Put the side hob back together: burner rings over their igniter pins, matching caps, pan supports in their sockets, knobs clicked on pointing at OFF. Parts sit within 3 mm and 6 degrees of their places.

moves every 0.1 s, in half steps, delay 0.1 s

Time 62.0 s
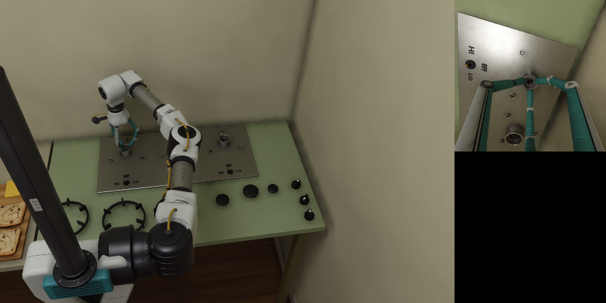C547 R403793526500600502511498599024t500482699i516509699m484509699e469725463

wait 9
Rt500499500
hold
hold
hold
R508478493502506499500t500493500i505502500m495503500
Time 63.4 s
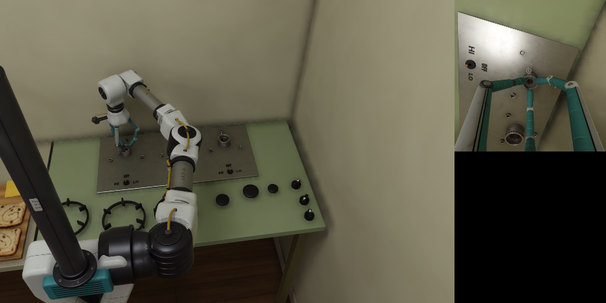C547 R403793526500600502511498599025t500481699i516509699m484509699e469725463

R524458484504512498500t500486500i509505500m491506500
R559444469506524498500t500484500i513508500m487508500
R593444453509534496500t500486500i515509500m486508500
R621456442512542497500t500488500i513508500m487507500
R634466437512544497500t500493500
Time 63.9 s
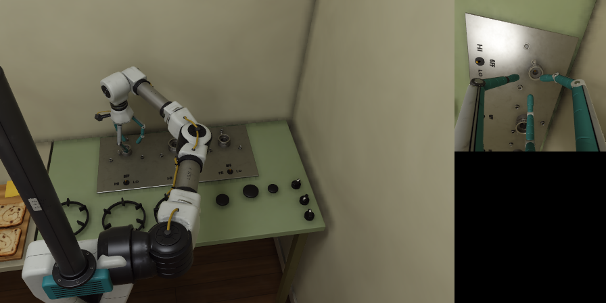C547 R411787522502600505521495598058t500463700i530517699m470517699e479723463

R637476433512546497500
R637482433512546497500
R637486433513548499500
R637488433513548499500
R637490433515548500500
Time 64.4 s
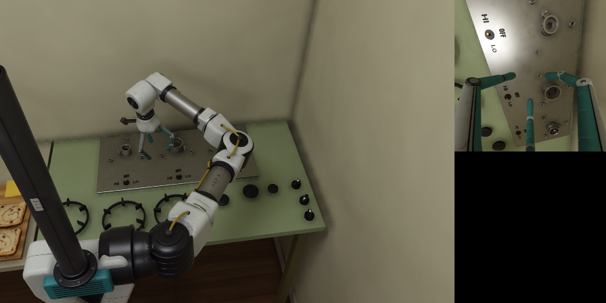C547 R439782510506599514551485585074t500456699i538522699m463522699e510722454

R637494433515548500500
R637496433515550500500
R637498433516550502500
R637500433517548504500
R637502433517548504500
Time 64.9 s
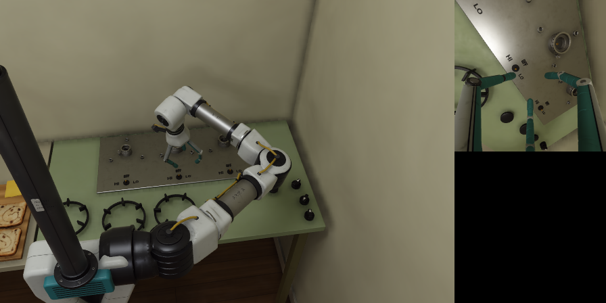C547 R468781498511597522577478560075t500456699i538522699m463522699e535722436

R639506432517546504500
R637508433518546506500
R637512433518544506500
R638516435518544508500
R634522437518542508500
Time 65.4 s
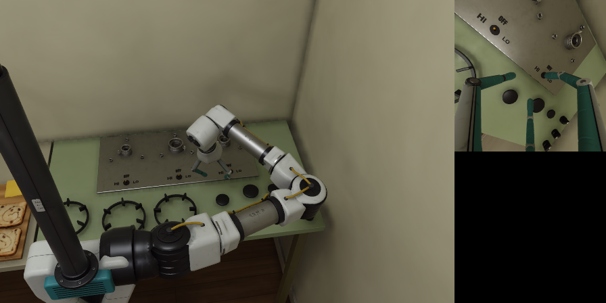C547 R497782485515594530593476529075t500456699i538522699m463522699e555719408

R625528440518540508500
R602534449516534507500
R573538462513528505500
R542530476
hold
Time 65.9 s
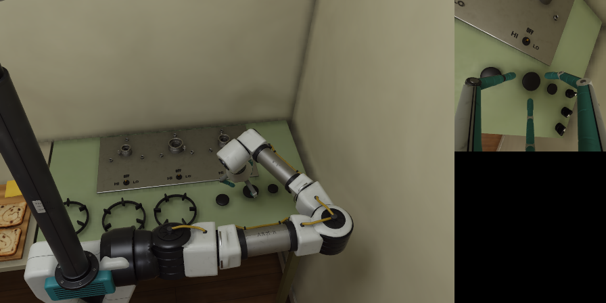C547 R522789475519591537598479500075t500456699i538522699m462522699e563711380

hold
hold
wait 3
R496498502
hold
hold
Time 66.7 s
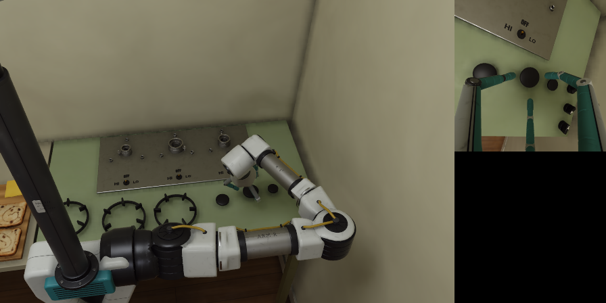C547 R524791474520591537598480496075t500456699i538522699m462522699e564710377

hold
hold
R503502507490504506500
R509508516477506514500
R515516526463508521500
R519524531455508527500
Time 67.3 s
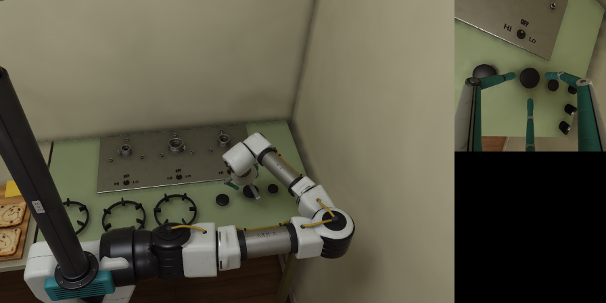C547 R524791474519592535598481496075t500456699i538522699m462522699e563711380

R517530530454508530500
R512536525457508526500
R506538515471504518500
R502536506484502509500t500502500i498499500m502499500
R499524498t500506499i493496499m507496499
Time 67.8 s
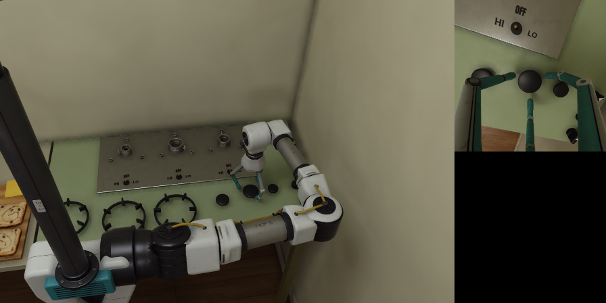C547 R527799479501600503600499493075t500456699i538522699m462522699e560718394

Rt500502500i499499500m501499500
hold
Rt500502501i499499501m501499501
Rt500505500i496498500m504498500
Rt500505500m504498500
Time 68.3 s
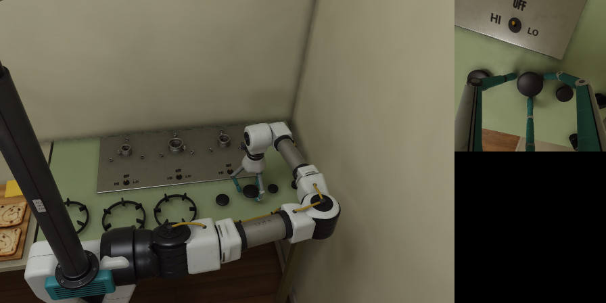C547 R527802479500600500600500493068t500460700i535520699m465520699e560719396

Rt500505500i496497500m504498500
Rt500501500i499499500m501499500
Rt500510498i488493498m512493498
Rt500520495i475486493m525486493
Rt500527492i467481488m533481488
Rt500523494i470483490m529483490
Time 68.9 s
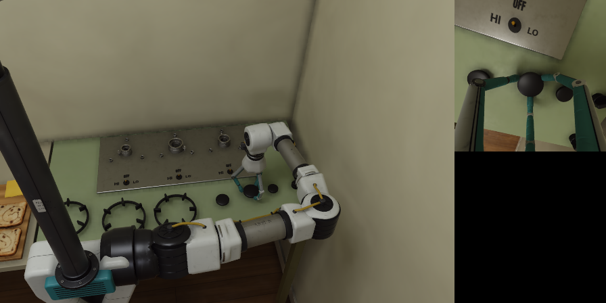C547 R527802479500600501600500493054t500467699i529517699m471517699e560719396

Rt500519495i474484492m526485492
Rt500517496i476485493m524486493
Rt500516496i477485493m523487493
Ri478486493m522488493
Rt500515497m522488494
hold
R493486503500502500500
R484464509500506500500
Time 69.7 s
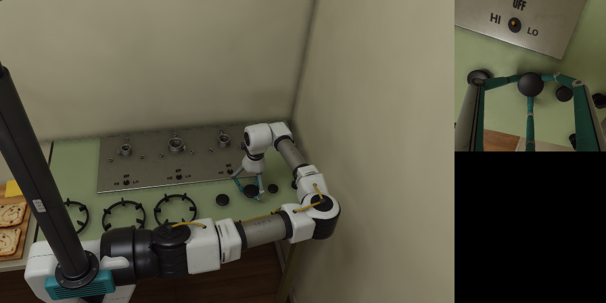C547 R527802479500600501600500493054t500467699i529517699m471517699e560719396

R459446527500512500500
R429440548500520500500e475510566
R399446570500526500500e461512596
R383454583500530500500e446518615
R375464586500532500500e436518619
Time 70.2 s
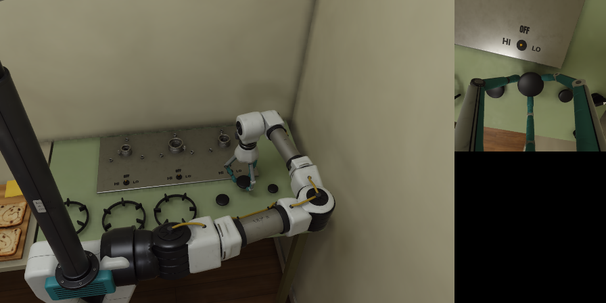C547 R518794485500600501599500484054t500467699i529517699m471517699e556720405

R373472586500532500500
R374478588502534499500
R372482589502534499500
R372486589502534499500
R372488589500532500500
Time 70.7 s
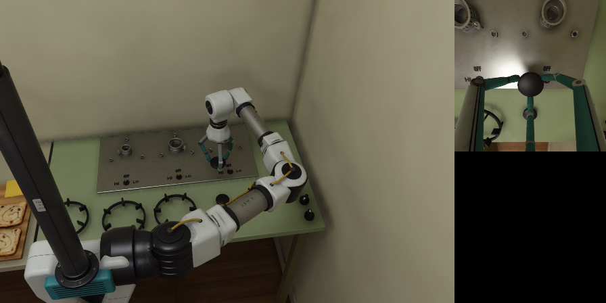C547 R495789502500600500593500464054t500467699i529517699m471517699e541723429

R372490589500532500500
R372492589502532499500
R373494586502532499500
R378498582502530499500
R397504570502524499500t500515497i478488494m521488494
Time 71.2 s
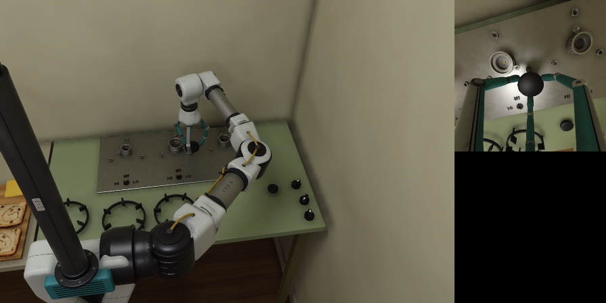C547 R467788523500600499581500441054t500467699i529517699m471517699e517724450

R424512551502520499500
R454516530
hold
hold
R497498499503502501500
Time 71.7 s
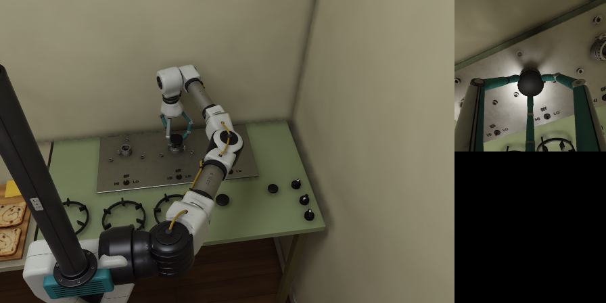C547 R452790533501600499573499431054t500467699i529517699m471517699e499724458

hold
hold
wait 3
R498496496
R500496494
hold
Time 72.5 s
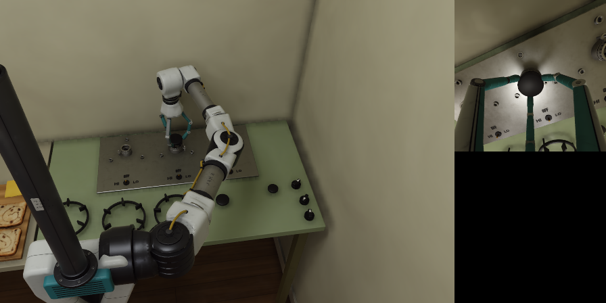C547 R452791534500600500572500430054t500467699i529517699m471517699e500724458

hold
hold
hold
R497500497
R497504497499500498500
R497508499
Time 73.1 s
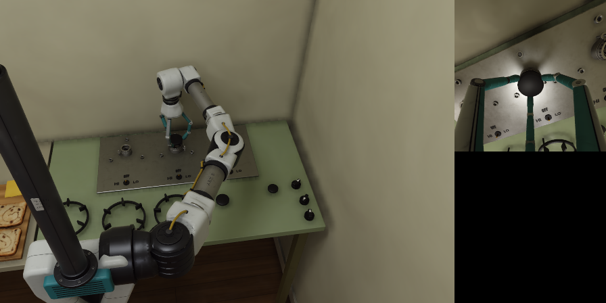C547 R452791533500600500572500430054t500467699i529517699m471517699e500724458

R497510499i478487493
R499510498
R498510496
R498510496
R498510496
